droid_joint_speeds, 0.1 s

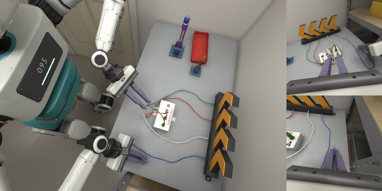R joints 76 51 -102 126 -151 80 98, 492 -219 29, 63 -12 -77, -20 -98 0, 11. L joints 115 22 -122 132 -143 61 -73, 467 3 148, 69 -32 -65, -42 -91 -1, 21. Torso joints 310. Camera 498 -187 749, -7 35 -93, 98 17 -1

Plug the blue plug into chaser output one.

[0.51, -0.01, 0.20, 0.23, 0.63, 0.21, -0.76, 1.00, 0.31, 0.68, -0.19, 0.21, 0.10, -0.30, -0.37, 0.84, -0.002]
